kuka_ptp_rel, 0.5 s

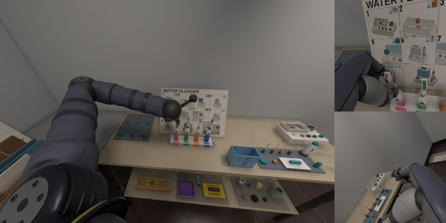R joints -36 32 77 129 99 -57 54, 338 -471 290, 71 67 -21, 69 -72 3, 96, tips 15 -12 123, 21 106 124, 4 106 125, -13 107 122, -28 104 102. L joints 110 58 -113 127 52 -88 137, 524 275 164, 33 -18 -93, -51 -86 -2, 0, tips 16 -37 124, 16 -57 125, 7 -45 63, -10 -43 56, -22 -42 51. Torso joints 639. Base. Head 36 36. Camera 121 51 566, 66 47 -59, 58 -81 0

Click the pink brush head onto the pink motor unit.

R: PTP_REL {A1 -0.01, A2 0.11, A3 -0.11, A4 0.04, A5 -0.16, A6 0.09, A7 0.15}
L: PTP_REL {A1 -1.52, A2 0.10, A3 -0.57, A4 -0.03, A5 -1.72, A6 0.69, A7 0.81}
